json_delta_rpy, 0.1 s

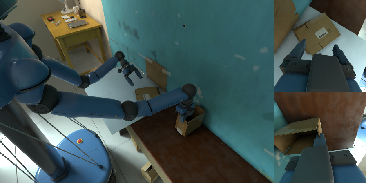R 677 -391 135, -4 0 -100, -100 -2 4, 1. L 647 75 143, 23 -60 -77, -93 -36 0, 94. Camera 170 -789 925, 36 65 -67, 84 -53 -7

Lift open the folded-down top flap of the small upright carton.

{"right": {"position": {"x": -1.8, "y": -0.4, "z": -0.1}, "rotation": {"roll": 0.1, "pitch": -3.5, "yaw": 0.0}, "grip": 0.00}, "left": {"position": {"x": 0.1, "y": -0.1, "z": 0.0}}}
